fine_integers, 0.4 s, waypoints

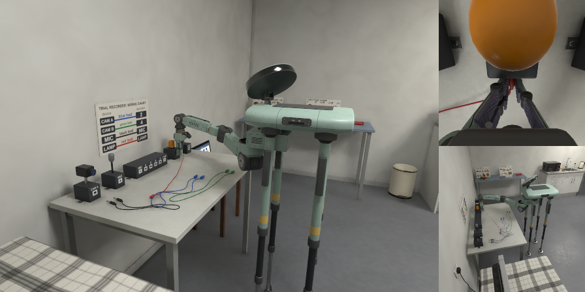R 835 -285 53, 1 0 -100, 1 -100 0, 13. Base. Camera -169 1341 598, 38 -89 -25, -92 -40 2
83514,-28457,5290,-31384,-170,-92,1256,0,0,0

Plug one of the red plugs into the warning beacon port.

83339,-28463,5305,-31381,-170,10,3175,-32,5,-3
